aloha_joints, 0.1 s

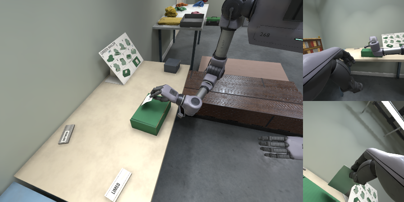R joints -2 2 82 -103 -76 100, 443 -430 177, 22 -88 -42, 17 -39 90, 0, tips 15 42 123, 21 50 126, 5 51 125, -11 45 119, -28 48 110. L joints -9 18 121 78 -75 -24, 370 118 144, -17 -64 -75, -68 62 -38, 64, tips 15 -7 125, 24 -86 126, 5 -86 126, -14 -87 122, -36 -87 109. Torso joints 494. Base. Camera 899 -25 714, -54 -49 -68, -62 78 -7
[-0.150, 0.305, 2.112, 1.361, -1.305, -0.419, 0.66, 0.015, -0.007, 0.125, 0.024, -0.086, 0.126, 0.005, -0.086, 0.126, -0.014, -0.087, 0.122, -0.036, -0.087, 0.109, -0.038, 0.037, 1.426, -1.801, -1.324, 1.749, 0.00, 0.015, 0.042, 0.123, 0.021, 0.050, 0.126, 0.005, 0.051, 0.125, -0.011, 0.045, 0.119, -0.028, 0.048, 0.110, 0.494, 0.000, 0.000, 0.000]

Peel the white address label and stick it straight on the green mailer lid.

[-0.151, 0.306, 2.112, 1.362, -1.305, -0.419, 0.66, 0.015, -0.008, 0.125, 0.024, -0.086, 0.126, 0.005, -0.086, 0.126, -0.014, -0.086, 0.122, -0.037, -0.087, 0.109, -0.024, 0.034, 1.409, -1.801, -1.330, 1.744, 0.00, 0.022, 0.071, 0.108, 0.019, 0.026, 0.114, 0.005, 0.036, 0.115, -0.011, 0.045, 0.119, -0.028, 0.049, 0.110, 0.494, 0.000, 0.000, 0.000]
